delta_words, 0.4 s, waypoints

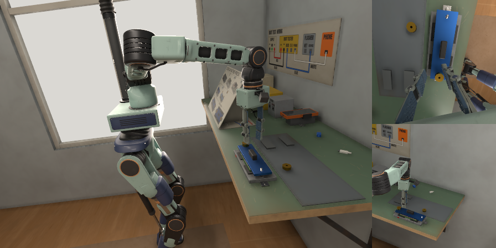R 208 347 700, 0 100 0, -92 0 -39, 43. Base. Camera 436, -4 36 93, 99 12 0

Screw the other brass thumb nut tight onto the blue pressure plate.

R right 43 up 2 near 56 ccw 50 open 3 B500500500
